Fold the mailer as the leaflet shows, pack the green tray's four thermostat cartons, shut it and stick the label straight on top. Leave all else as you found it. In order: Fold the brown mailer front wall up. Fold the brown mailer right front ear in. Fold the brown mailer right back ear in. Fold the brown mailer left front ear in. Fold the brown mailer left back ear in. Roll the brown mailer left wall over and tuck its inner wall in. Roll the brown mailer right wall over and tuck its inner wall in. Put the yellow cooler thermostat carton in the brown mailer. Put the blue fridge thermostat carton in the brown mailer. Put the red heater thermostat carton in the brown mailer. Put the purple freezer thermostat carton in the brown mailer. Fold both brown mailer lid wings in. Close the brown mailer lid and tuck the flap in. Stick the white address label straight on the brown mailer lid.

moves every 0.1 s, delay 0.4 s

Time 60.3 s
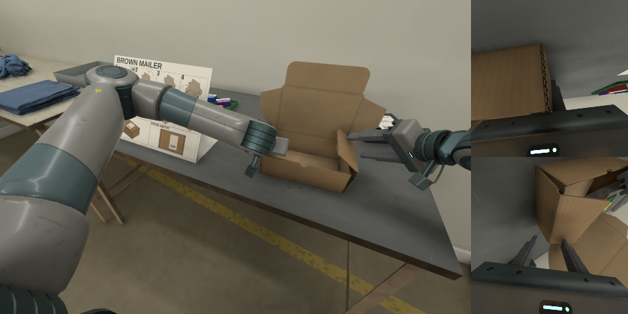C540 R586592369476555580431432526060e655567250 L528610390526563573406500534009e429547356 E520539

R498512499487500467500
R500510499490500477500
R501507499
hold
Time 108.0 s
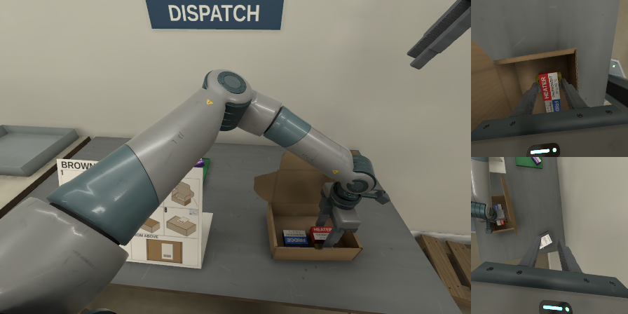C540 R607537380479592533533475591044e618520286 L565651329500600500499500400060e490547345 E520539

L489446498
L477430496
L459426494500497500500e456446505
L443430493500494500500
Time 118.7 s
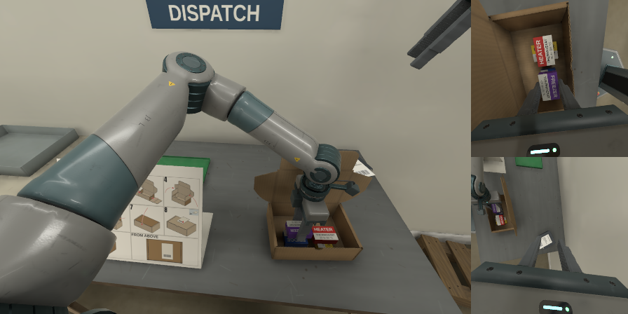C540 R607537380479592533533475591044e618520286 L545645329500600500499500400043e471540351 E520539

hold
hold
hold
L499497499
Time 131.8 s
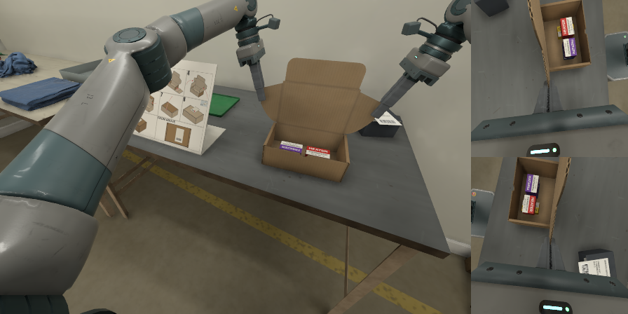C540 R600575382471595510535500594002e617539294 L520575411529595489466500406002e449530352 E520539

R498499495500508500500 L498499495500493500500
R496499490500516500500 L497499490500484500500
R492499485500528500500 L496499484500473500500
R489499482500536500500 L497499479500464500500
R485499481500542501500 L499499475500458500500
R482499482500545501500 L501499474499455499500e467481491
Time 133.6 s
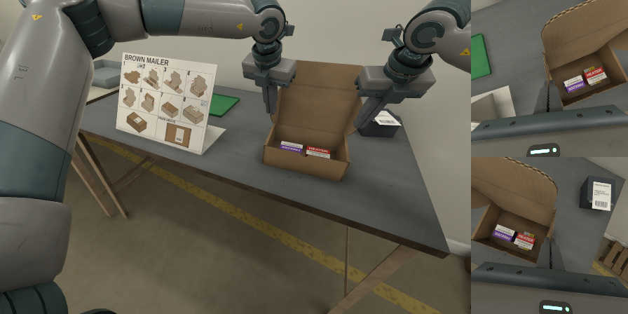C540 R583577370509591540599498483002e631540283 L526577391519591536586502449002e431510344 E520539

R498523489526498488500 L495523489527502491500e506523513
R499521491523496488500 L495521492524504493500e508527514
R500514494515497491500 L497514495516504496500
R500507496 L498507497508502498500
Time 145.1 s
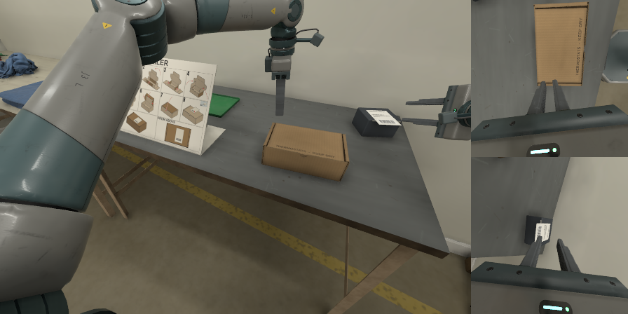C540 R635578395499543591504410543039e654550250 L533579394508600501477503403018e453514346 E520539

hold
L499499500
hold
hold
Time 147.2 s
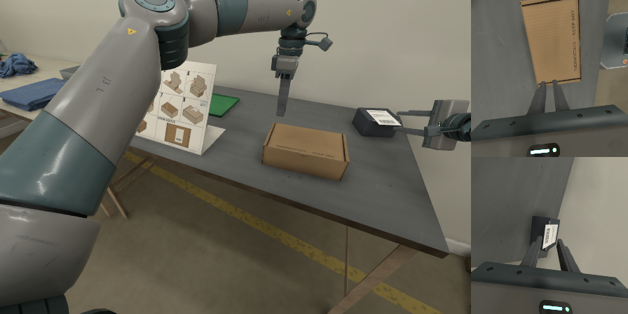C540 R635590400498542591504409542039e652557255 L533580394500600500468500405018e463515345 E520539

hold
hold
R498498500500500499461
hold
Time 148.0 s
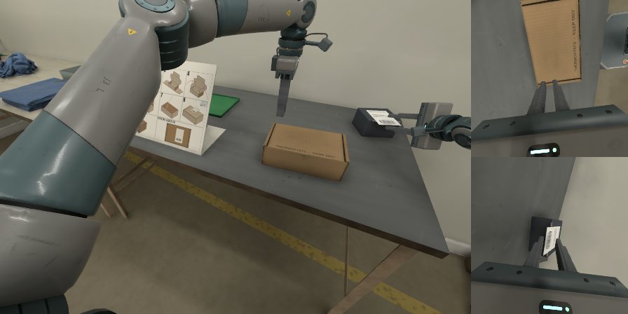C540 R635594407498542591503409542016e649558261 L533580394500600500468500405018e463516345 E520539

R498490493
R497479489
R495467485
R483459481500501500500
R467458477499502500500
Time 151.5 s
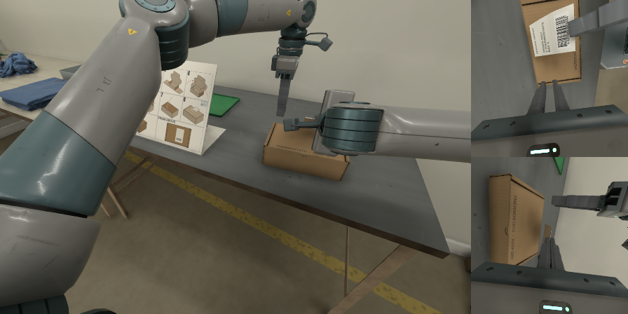C540 R555573373521542588513409540000e622544291 L533580394500600500468500405018e464516345 E520539

R506520495 L503500497
R500520493 L518502492
R496522491 L535505485
R496526489 L550508480
R497528490 L556512478501500500500
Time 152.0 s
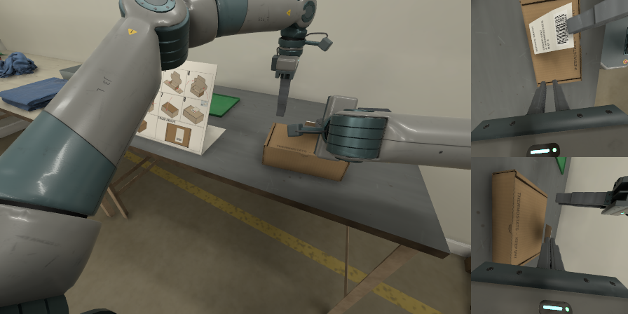C540 R558576372521542588514409540000e625547289 L533580394500600500468500405018e464516345 E520539

R497525492 L556519478
R497521494 L552524479
R498513496 L539527484
L526526489
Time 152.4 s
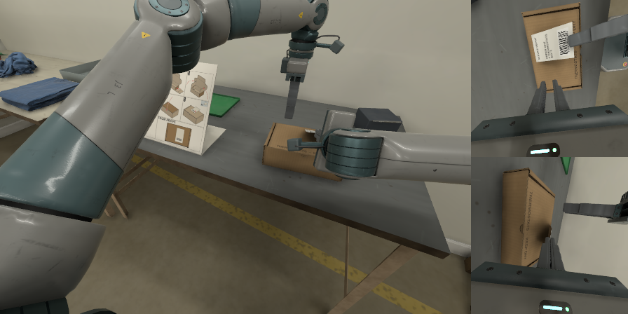C540 R558584369520542588514409540000e626552290 L542581391500600499468499405018e471517344 E520539

L513521494
L505516496
L500511498
R499499499500500500510 L499509499
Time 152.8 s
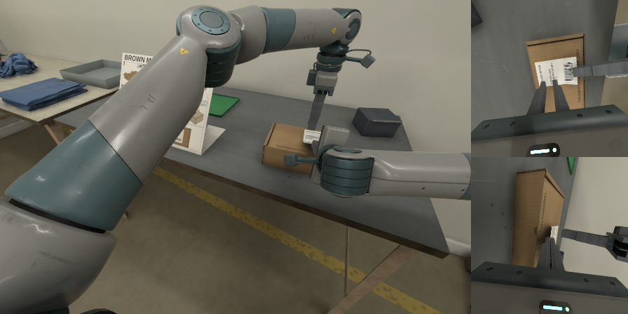C540 R557591367520542588514409540000e625558290 L559588385499600500468500405018e486523340 E520539

R499499499500500500509
hold
hold
R498499496
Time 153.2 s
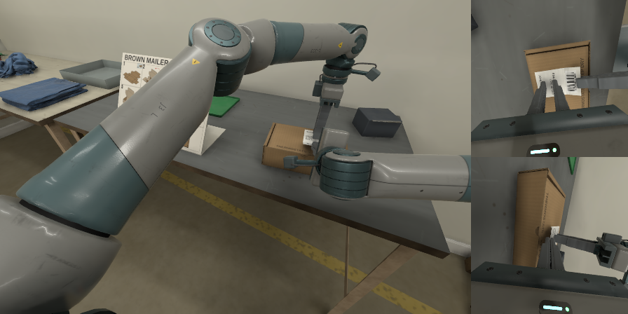C540 R557592367520542588514409540000e625558290 L563594384500600500468500405018e489526341 E520539

R496492485e499492500
R496484472499500500522 L498503499
R513476462494500501500 L497498496e500497499
R535474459489500503500 L495493490
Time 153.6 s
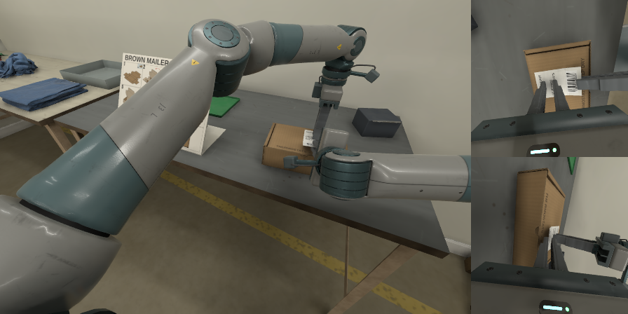C540 R557592368520542589514409540008e625558290 L563595384500600501468501405018e488526341 E520539

R555473463484500504500 L490492472
R565474469481500505500 L484493456
R569474479479500505500 L484499455
R571474489478500506500 L486506467
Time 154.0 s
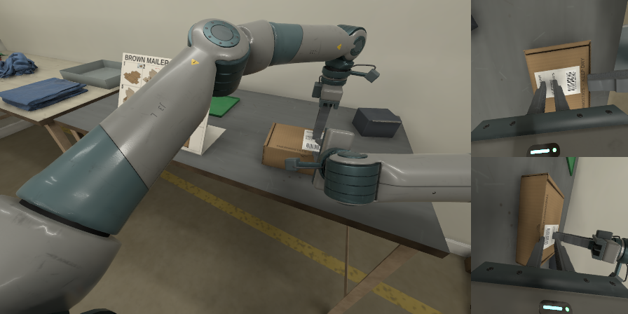C540 R557588361520543588514410541030e626554289 L563595384500600501468501405018e488526341 E520539

R572475500477500506500 L492509483
R572476508478500506500 L496509493
R560479513484500504500e508488479 L498506498
R546482514e504492488 L497502499499500500512
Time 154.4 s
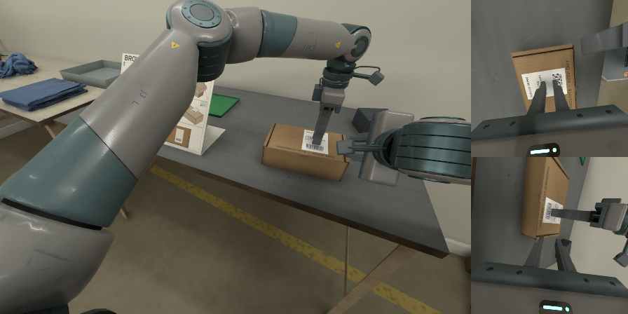C540 R576581351518560578517420558030e643546270 L559593373500600501468501405018e479519342 E520539

R527489511 L490484501
L480463504e486482496
L466445508
L453440509
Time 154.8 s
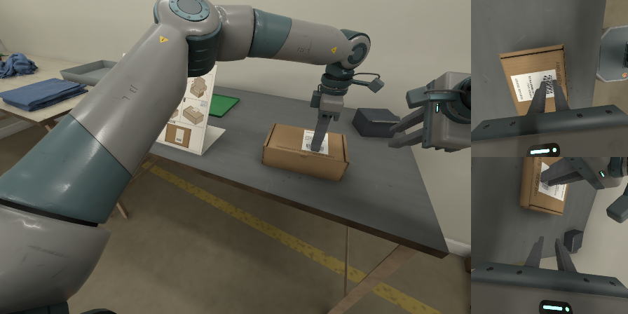C540 R599573352514578561522438575030e650540256 L557595370500600501468501405018e476518343 E520539

L443445512
L439452514500500500500
L445462513
L456472510
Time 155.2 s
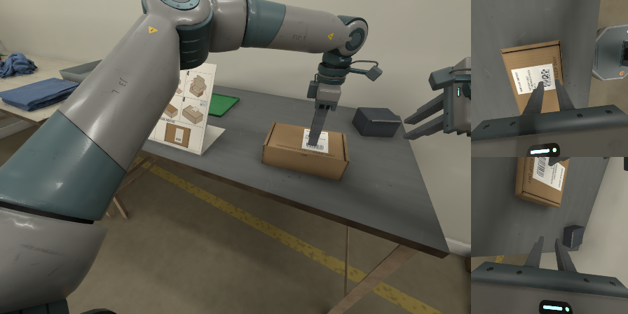C540 R606571355513580559522440577030e650539254 L553587370500600500468500405030e472513341 E520539

L472483505
hold
hold
hold
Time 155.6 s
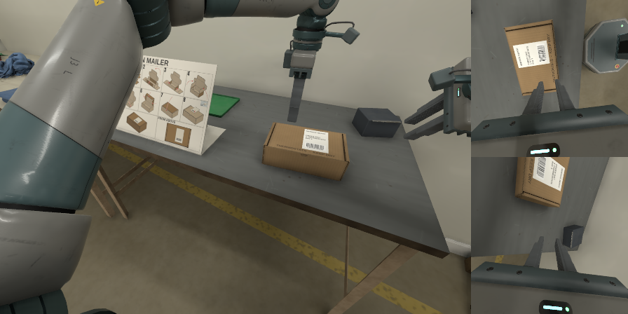C540 R606571355513580559522440577030e651539254 L535571375501600500468501405030e456505341 E520539

hold
hold
hold
hold
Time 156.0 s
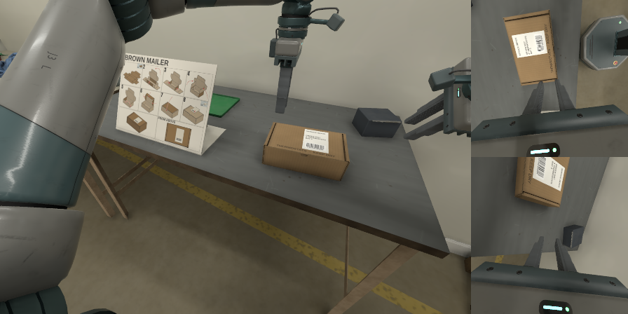C540 R606571355514580559522440577030e651539254 L528567376500600500468500405030e450503341 E520539

R498498500
hold
hold
hold
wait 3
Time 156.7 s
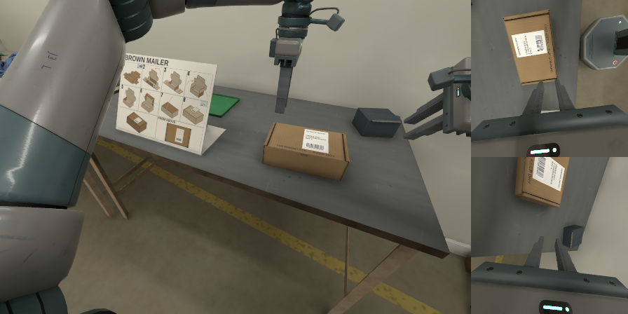C540 R606570355514580559522440577030e651539254 L528567376500600500468500405030e450503341 E520539

hold
hold
hold
hold
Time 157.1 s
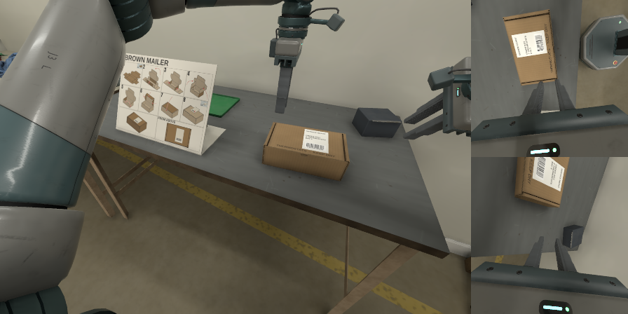C540 R606570355514580559522440577030e651539254 L528567376500600500468500405030e450503341 E520539

hold
hold
hold
hold
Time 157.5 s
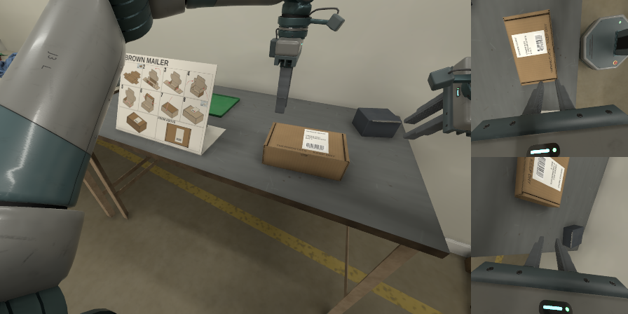C540 R606570355514580559522440577030e651539254 L528567376500600500468500405030e450503341 E520539

done
